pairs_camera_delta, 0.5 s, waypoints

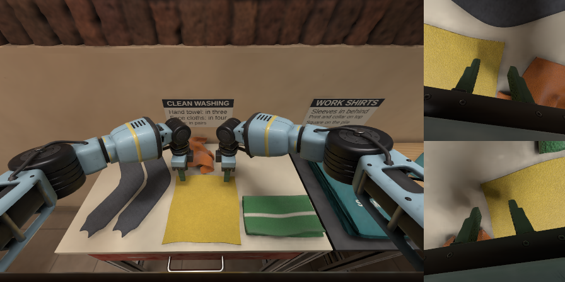R 58 132 656, 0 79 61, -3 61 -79, 47. L -114 130 660, 0 79 62, 4 -62 79, 47. Base. Head 0 44. Camera 1410, 0 -72 -69

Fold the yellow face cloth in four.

R: position x=-2 y=+25 z=+13 rotation rx=+0.1 ry=+0.0 rz=+0.0 grip=-26 | L: position x=-2 y=+25 z=+13 rotation rx=+0.1 ry=+0.0 rz=+0.0 grip=-26 | base forward=+0 left=+0 turn_left=+0.0
